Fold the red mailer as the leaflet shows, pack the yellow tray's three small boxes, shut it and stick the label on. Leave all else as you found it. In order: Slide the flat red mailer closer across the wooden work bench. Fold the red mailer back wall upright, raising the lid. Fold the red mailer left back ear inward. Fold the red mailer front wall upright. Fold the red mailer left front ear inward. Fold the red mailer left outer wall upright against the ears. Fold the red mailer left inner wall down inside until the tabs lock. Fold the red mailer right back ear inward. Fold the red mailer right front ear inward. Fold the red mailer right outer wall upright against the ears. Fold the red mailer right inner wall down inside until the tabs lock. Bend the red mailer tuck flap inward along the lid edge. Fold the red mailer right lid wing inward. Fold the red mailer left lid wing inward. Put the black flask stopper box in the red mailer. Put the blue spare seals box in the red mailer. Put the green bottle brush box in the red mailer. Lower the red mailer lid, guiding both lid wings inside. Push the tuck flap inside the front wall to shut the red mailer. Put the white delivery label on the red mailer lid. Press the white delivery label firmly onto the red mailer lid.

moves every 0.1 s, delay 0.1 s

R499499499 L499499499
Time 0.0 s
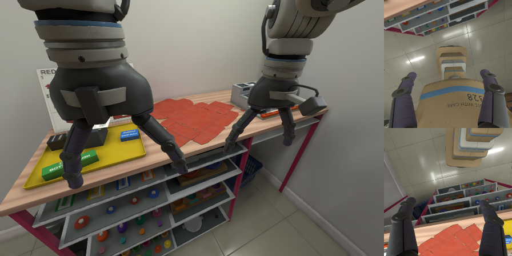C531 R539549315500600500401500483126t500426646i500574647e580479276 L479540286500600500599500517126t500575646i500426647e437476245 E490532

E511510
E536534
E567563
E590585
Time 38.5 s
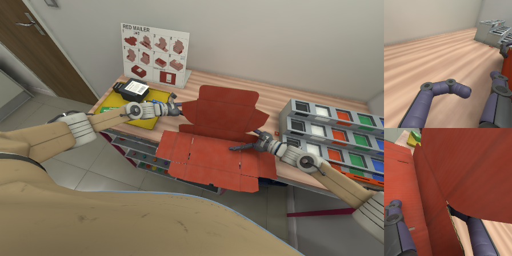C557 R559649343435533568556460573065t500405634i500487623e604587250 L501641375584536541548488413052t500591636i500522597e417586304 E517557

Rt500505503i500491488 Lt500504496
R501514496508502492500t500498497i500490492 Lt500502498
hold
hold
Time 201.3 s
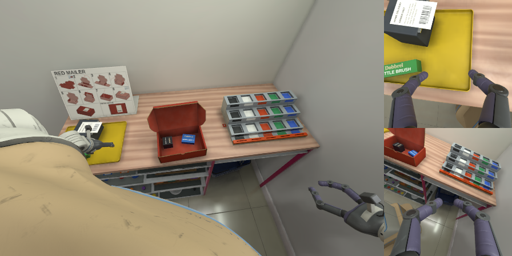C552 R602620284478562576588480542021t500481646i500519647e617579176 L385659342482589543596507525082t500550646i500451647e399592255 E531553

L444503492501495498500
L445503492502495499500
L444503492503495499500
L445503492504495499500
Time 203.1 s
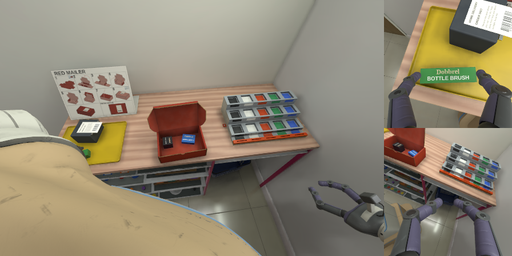C552 R602620284478562576588480542021t500481646i500519647e617579176 L344662337481587546593500538126t500574643i500428645e388583262 E531553

hold
Lt500508493
hold
hold
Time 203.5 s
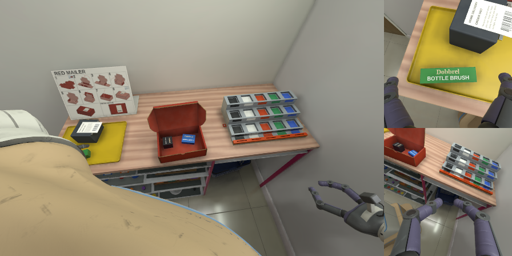C552 R602620284478562576588480542021t500481646i500519647e617579176 L344662337481587546593500538126t500600629i500399630e388583262 E531553

hold
L499504499t500495504i500506503
L498510500
L498513500i500506503
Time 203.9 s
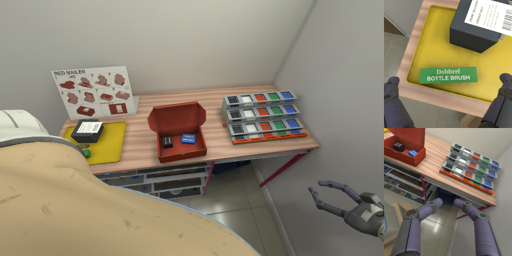C552 R602620284478562576588480542021t500481646i500519647e617579176 L344664337481587546593500538126t500600628i500403632e388583262 E531553

L498513500i500501500
L499514500t500496503i500505503
L500515500t500497503i500499500
L500515499
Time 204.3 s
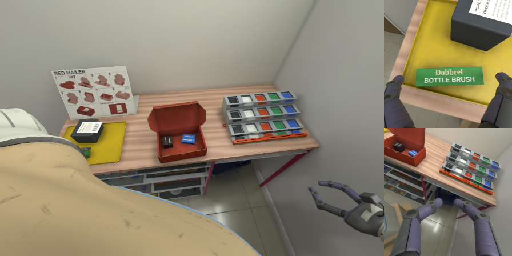C552 R602620284478562576588480542021t500481646i500519647e617579176 L343669337481587546593500538126t500596631i500408634e389585267 E531553

L500514499
L500508499
hold
hold
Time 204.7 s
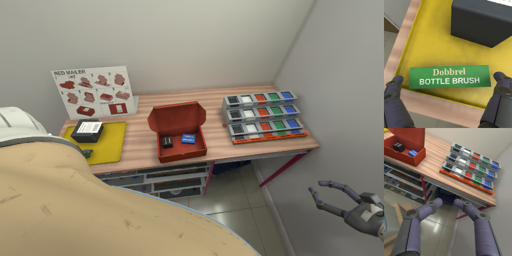C552 R602620284478562576588480542021t500481646i500519647e617579176 L343675337481587546593500538126t500594633i500406634e390586271 E531553

hold
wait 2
L502499499
hold
hold
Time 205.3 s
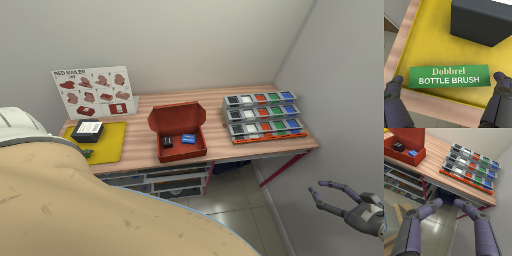C552 R602620284478562576588480542021t500481646i500519647e617579176 L343675337481587546593500538126t500594633i500406634e390586270 E531553

hold
Lt500494505i500504503
hold
Lt500493505i500504502
Lt500493505i500504503
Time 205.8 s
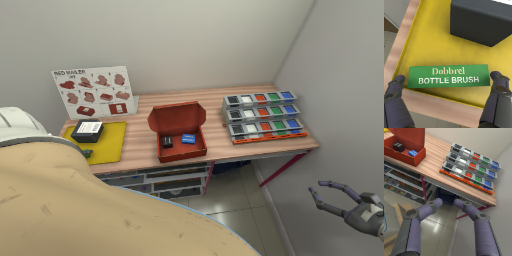C552 R602620284478562576588480542021t500481646i500519647e617579176 L343675337481587546593500538126t500589637i500409636e390586270 E531553

Lt500493504i500507505
Lt500495503i500506504
Lt500495503i500507504
Lt500499500
Lt500493503i500514506
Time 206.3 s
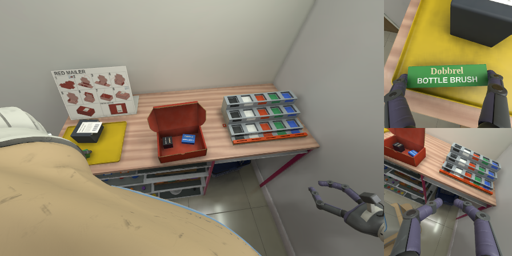C552 R602620284478562576588480542021t500481646i500519647e617579176 L343675337481587546593500538126t500582641i500415640e390586270 E531553

Lt500487505i500523509
Lt500485506i500525509
Lt500485506
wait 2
L500490499
L500480499
L500473499e493491483
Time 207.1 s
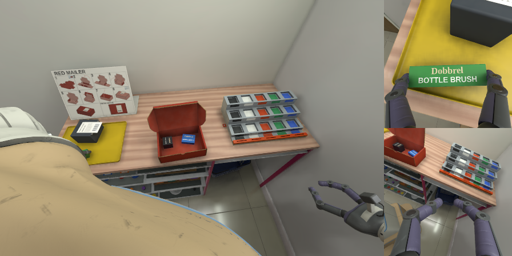C552 R602620284478562576588480542021t500481646i500519647e617579176 L343675337481587546593500538126t500580643i500418642e390586269 E531553

L500471499
L500480499
hold
L501498500
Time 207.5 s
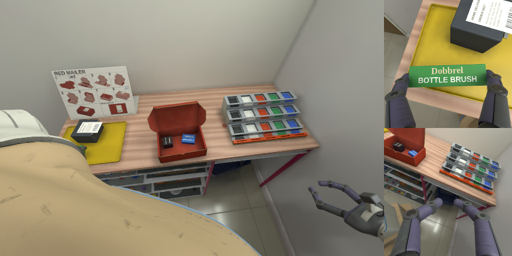C552 R602620284478562576588480542021t500481646i500519647e617579176 L343664337481587546592500538126t500580643i500418642e388583263 E531553

hold
hold
B501499500
B504494500
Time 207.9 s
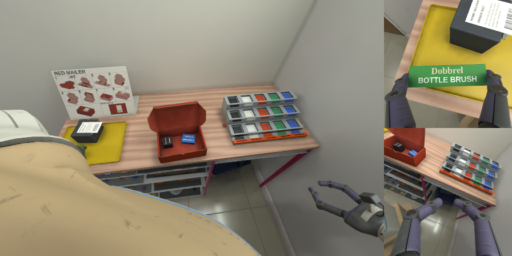C552 R602620284478562576588480542021t500481646i500519647e617579176 L343664337481587546593500538126t500580643i500418642e388583263 E531553

B511485500
B519475499
L504496499 B527465499
B532457499
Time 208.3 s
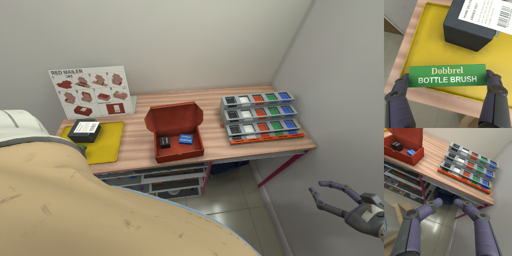C552 R604619284478561576588479542021t500481646i500519647e619579176 L345665337482587546593499538126t500580643i500418642e390583263 E531553

B537451499
B539448499
B538450499
B536452499
